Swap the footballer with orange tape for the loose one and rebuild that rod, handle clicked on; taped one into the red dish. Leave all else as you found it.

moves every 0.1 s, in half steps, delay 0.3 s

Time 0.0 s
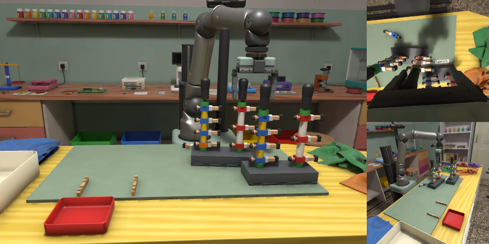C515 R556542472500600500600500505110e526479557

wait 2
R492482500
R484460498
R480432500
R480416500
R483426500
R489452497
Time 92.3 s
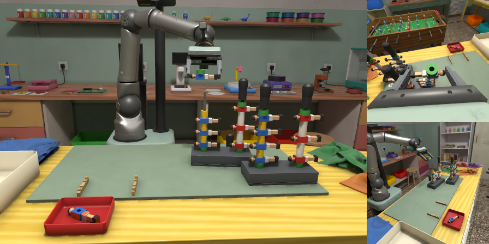C515 R518524477493557418400500508088e446476571

R499522499
hold
hold
R500500500
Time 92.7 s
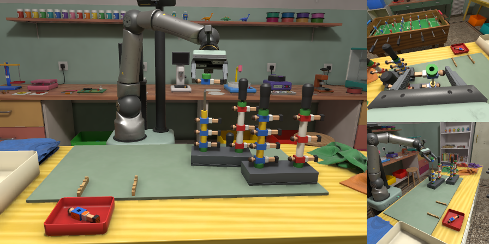C515 R520528470494557418400500507088e449477566

hold
R500508500
R500518500
R500526500
R500532500
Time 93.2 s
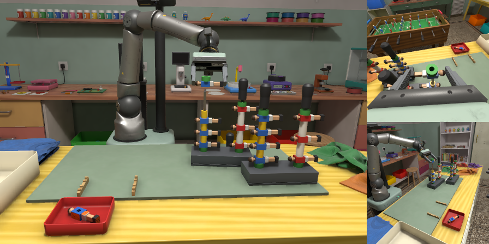C515 R520529470494557418400500507088e449477565

R500546500
R500558500
R500556500
R500544500
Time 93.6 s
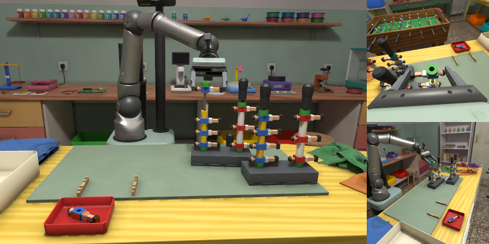C515 R520535470494557418400500507088e450477564

R500530500
R500520500
hold
R500502500
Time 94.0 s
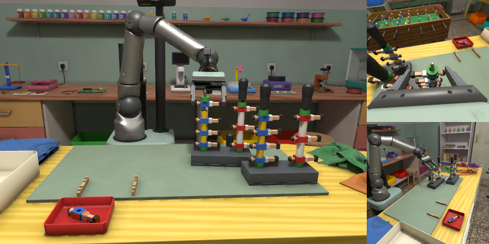C515 R520546470494557418400500507088e452478561

hold
hold
R500500500500500500515
hold
hold
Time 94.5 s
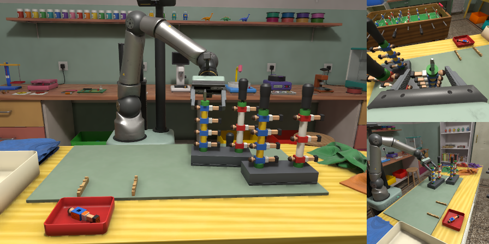C515 R520549470494557418400500507088e453479560

hold
R500498508
R501494524
R502490537
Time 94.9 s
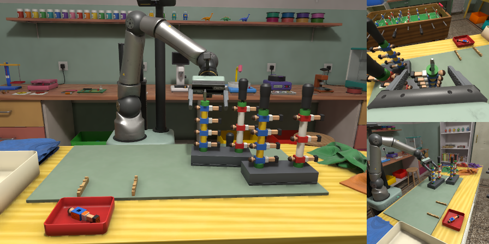C515 R520549470494557418400500507103e453479560

R504488541
R514498545
R528518546
R543536550500500500460
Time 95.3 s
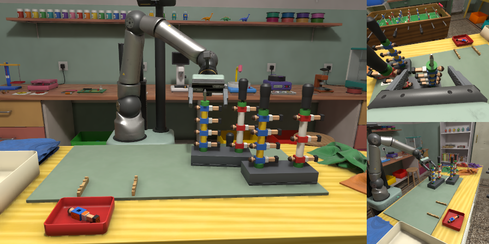C515 R520548474494557418400500507103e452478563

R555548553500500500460
R560554556500500500460
R562556557500500500479
R557558553
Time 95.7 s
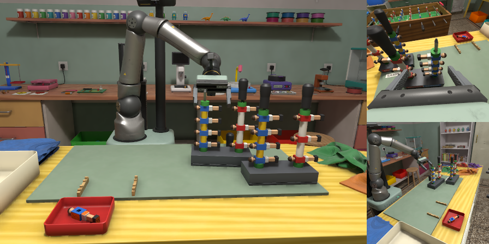C515 R526551485494557418400500507098e454478563

R553564549
R538562536
R521548519
R508530506
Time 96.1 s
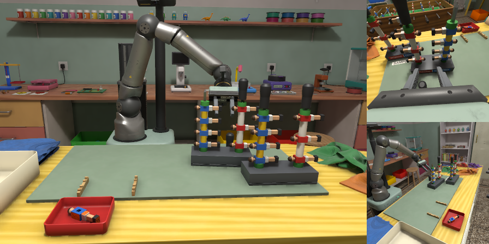C515 R540563497494557418400500507046e467483556

hold
R499502501
hold
hold
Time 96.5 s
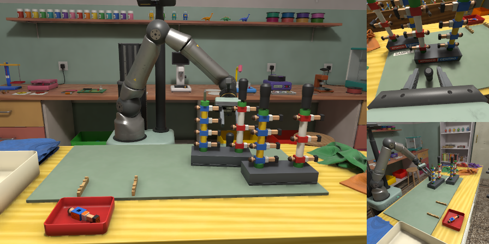C515 R545574502494557418400500507046e476488552

R500512494
R500526489
R499542484
R497554480
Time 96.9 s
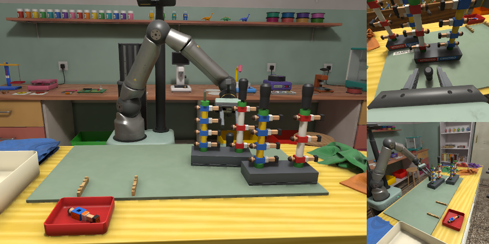C515 R545574502494557418400500507046e475488552

R497558477
R497554480
R500542486
R500526492
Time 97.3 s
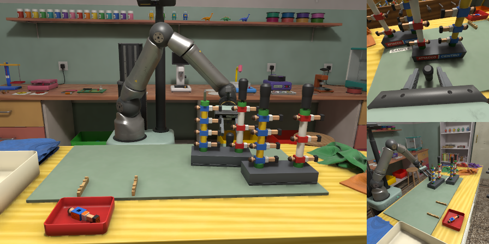C515 R545583499494557418400500507046e479491548

R499512496
hold
hold
hold
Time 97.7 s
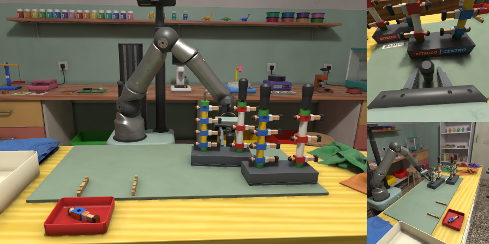C515 R545593495494557418400500507046e484496544

R500500500500500500460
R501500501500500500460
R501500501500500500474
R500500500
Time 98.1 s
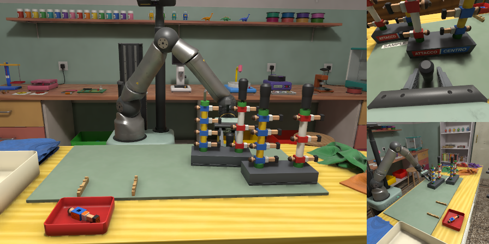C515 R545593495494557418400500507046e484496544

R500490500
R500472500
R500444500
R500414500
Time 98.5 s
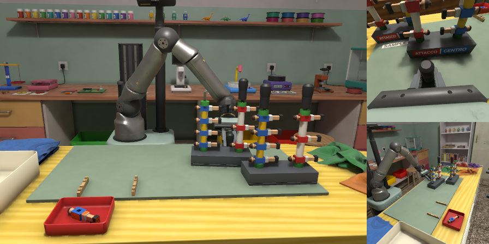C515 R545593495494557418400500507026e484496544

R500396500
R499392499
R500392497
R499392499
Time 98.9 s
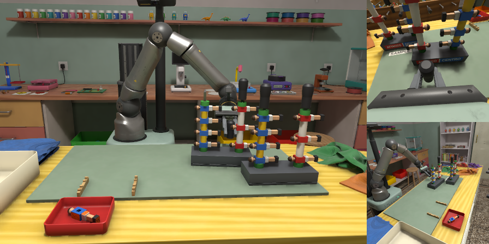C515 R545578495494557418400500507026e478491548

R494392494
R485394487
R469402477
R454412467
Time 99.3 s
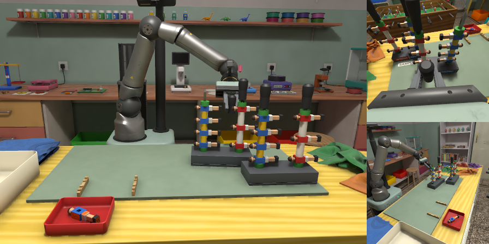C515 R544554495494557418400500507026e468484555

R440426456
R428442447
R423456441
R424466437
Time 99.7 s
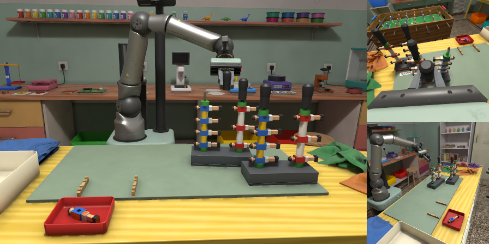C515 R536533489494557418400500507026e457479563

R443480439
R469500443
R489518457
R496530476
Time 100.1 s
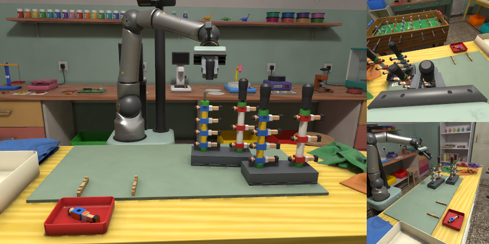C515 R522524478494557418400500507026e448476570

R500526494
R501514499
hold
R500500500
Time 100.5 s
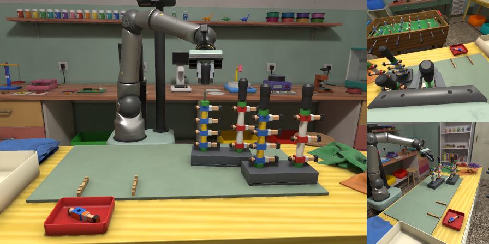C515 R517528468494557418400500507026e448477567

hold
R500504500
R500514500
R500524500
R500528500
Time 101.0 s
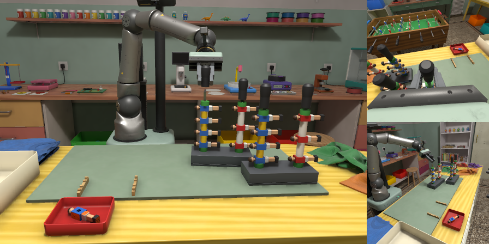C515 R517529468494557418400500507026e448477567

R501528501
R501528501
R499526501
R497520500
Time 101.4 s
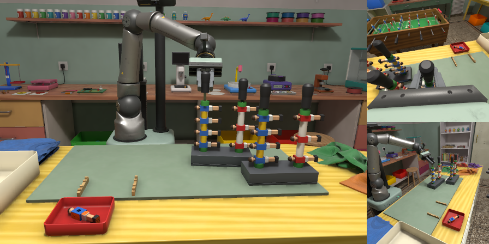C515 R517534468494557418400500507026e449477566

R500516500
R500520500
R501522499
R500522497
